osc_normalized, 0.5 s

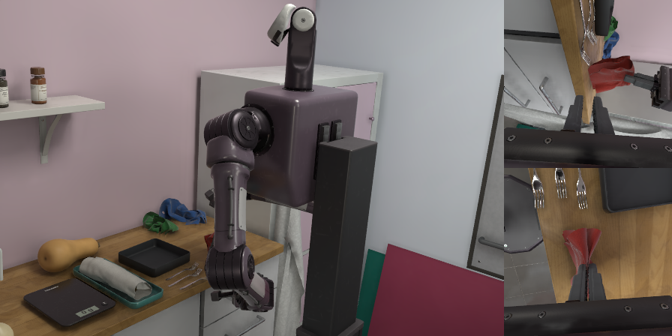R 410 -134 990, 17 4 -99, 99 -1 16, 2. L 251 -25 912, 80 -57 -21, 17 -12 98, 14. Base. Camera -739 1156 1708, 60 -75 -27, -77 -64 6

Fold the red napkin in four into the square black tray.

[0.100, 0.037, 0.206, 0.003, -0.132, -0.008, 0.94, 0.000, -0.002, 0.000, 0.000, 0.000, 0.000, 0.75, 0.000, 0.000, 0.000]
